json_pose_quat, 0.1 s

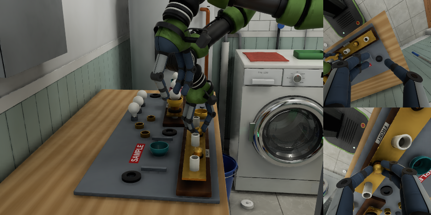R 380 37 76, 0 0 -100, 82 57 0, 16, tips 0 -17 146, 12 17 147, -12 16 147. L 437 287 271, 0 0 -100, 57 82 0, 33, tips 0 25 145, 12 -25 147, -12 -25 147. Base. Camera 373 971 470, 12 -94 -33, -99 -13 -1
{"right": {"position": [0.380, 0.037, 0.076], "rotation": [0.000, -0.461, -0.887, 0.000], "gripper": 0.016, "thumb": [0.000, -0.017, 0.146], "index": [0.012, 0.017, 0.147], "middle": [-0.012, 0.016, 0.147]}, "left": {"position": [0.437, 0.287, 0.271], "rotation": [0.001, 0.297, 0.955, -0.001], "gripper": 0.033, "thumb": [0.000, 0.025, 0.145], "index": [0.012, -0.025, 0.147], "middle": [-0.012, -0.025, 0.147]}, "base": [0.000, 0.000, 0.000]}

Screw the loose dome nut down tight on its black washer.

{"right": {"position": [0.381, 0.037, 0.076], "rotation": [0.000, -0.477, -0.879, 0.000], "gripper": 0.000, "thumb": [0.000, 0.010, 0.129], "index": [0.012, -0.005, 0.136], "middle": [-0.012, -0.006, 0.136]}, "left": {"thumb": [0.000, 0.025, 0.146], "middle": [-0.012, -0.024, 0.147]}}
